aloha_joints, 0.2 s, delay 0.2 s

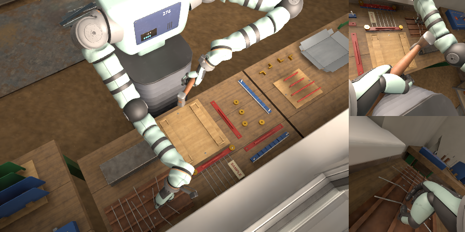R joints 52 2 9 49 -6 -103 133, 619 -283 13, 17 0 -98, 0 -100 0, 6, tips 14 26 91, 15 53 92, 5 37 62. L joints 81 61 -87 140 90 -43 132, 257 10 204, -63 -68 -37, -59 12 79, 0, tips 30 -55 85, 17 -36 54, 4 -34 54. Torso joints 228. Base. Camera 709 -296 1001, -37 22 -90, 52 85 0
[1.410, 1.071, -1.525, 2.436, 1.576, -0.755, 2.302, 0.00, 0.030, -0.055, 0.085, 0.017, -0.036, 0.054, 0.004, -0.034, 0.054, 0.901, 0.038, 0.164, 0.851, -0.107, -1.803, 2.322, 0.07, 0.014, 0.026, 0.091, 0.015, 0.053, 0.092, 0.005, 0.037, 0.062, 0.228, 0.000, 0.000, 0.000]

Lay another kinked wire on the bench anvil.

[1.409, 1.073, -1.523, 2.439, 1.567, -0.754, 2.304, 0.00, 0.028, -0.057, 0.084, 0.018, -0.040, 0.047, 0.005, -0.034, 0.053, 0.914, 0.045, 0.161, 0.800, -0.109, -1.773, 2.327, 0.07, 0.015, 0.026, 0.091, 0.015, 0.053, 0.092, 0.005, 0.037, 0.062, 0.228, 0.000, 0.000, 0.000]
